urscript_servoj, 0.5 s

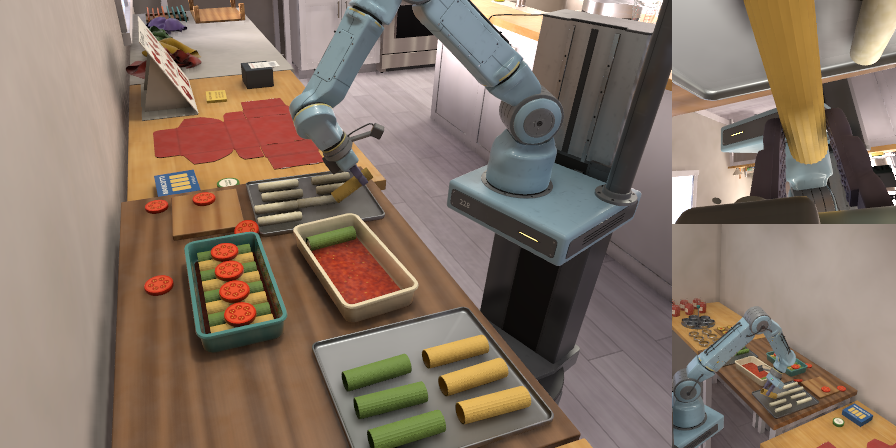R joints 37 41 16 107 -33 80 -14, 412 -167 65, -51 23 -83, -40 -92 -1, 28. Torso joints 555. Camera 1093 632 616, -51 -67 -54, -79 61 0
servoj([0.6444, 0.7108, 0.2875, 1.8727, -0.5697, 1.4034, -0.2465])
rq_move(155)
set_torso([0.555])

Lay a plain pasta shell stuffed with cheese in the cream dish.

servoj([0.6607, 0.6298, 0.2877, 2.0371, -0.4789, 0.9826, -0.0789])
rq_move(158)
